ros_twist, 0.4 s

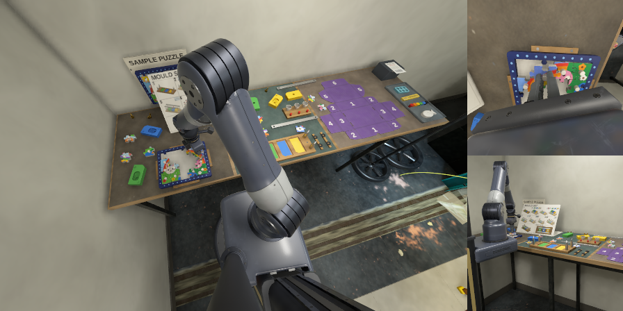R 422 262 61, 0 -1 -100, -89 -45 1, 10. Base. Camera 25 146 732, 46 -7 -89, -15 -99 0

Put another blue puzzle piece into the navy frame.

twist: {linear: {x: 0.003, y: 0.002, z: -0.001}, angular: {x: 0.01, y: 0.00, z: -0.02}}
gripper: {position: 0.007}
cmd_vel: {linear: {x: 0.000, y: 0.000}, angular: {z: 0.000}}
